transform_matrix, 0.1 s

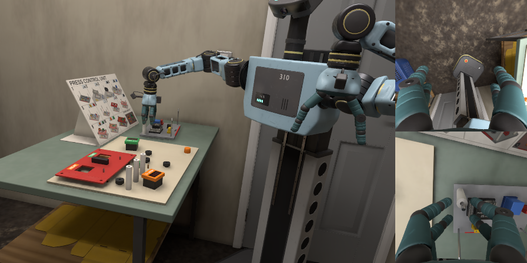R 272 -588 884, -2 -6 -100, -61 -79 6, 31, tips 18 -24 131, 19 24 131, -19 24 131, -19 -24 131. L 301 300 1092, 0 0 -100, 48 -88 0, 112, tips 19 66 131, 19 -66 131, -19 -66 131, -19 66 131. Base. Camera 896 601 1237, -59 -76 -28, -80 59 9
right matrix: 0.795 -0.606 -0.024 0.272 -0.606 -0.794 -0.057 -0.588 0.015 0.060 -0.998 0.884; gripper: 0.031; thumb: 0.018 -0.024 0.131; index: 0.019 0.024 0.131; middle: -0.019 0.024 0.131; ring: -0.019 -0.024 0.131
left matrix: 0.879 0.476 -0.001 0.301 0.476 -0.879 -0.002 0.300 -0.002 0.002 -1.000 1.092; gripper: 0.112; thumb: 0.019 0.066 0.131; index: 0.019 -0.066 0.131; middle: -0.019 -0.066 0.131; ring: -0.019 0.066 0.131
base: 0.000 0.000 0.000

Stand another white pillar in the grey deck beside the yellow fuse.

right matrix: 0.795 -0.606 -0.024 0.272 -0.606 -0.794 -0.057 -0.588 0.015 0.060 -0.998 0.901; gripper: 0.033; thumb: 0.018 -0.025 0.131; index: 0.019 0.024 0.130; ring: -0.019 -0.025 0.131
left matrix: 0.879 0.476 -0.001 0.301 0.476 -0.879 -0.003 0.300 -0.002 0.002 -1.000 1.092
